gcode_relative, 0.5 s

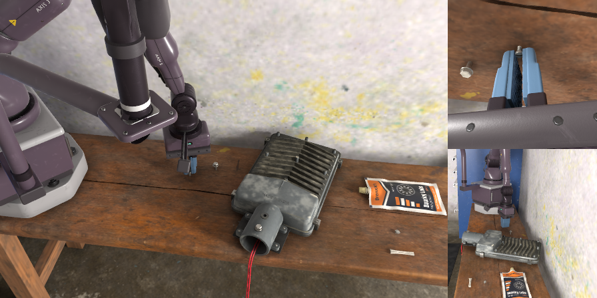R 289 -209 31, 0 0 -100, -90 43 0, 6. Camera -66 -794 695, 46 58 -67, 79 -61 0

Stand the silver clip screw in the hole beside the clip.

G91 G1 X16.8 Y-52.1 Z27.4 A0.3 B0.2 C27.9 S5.4
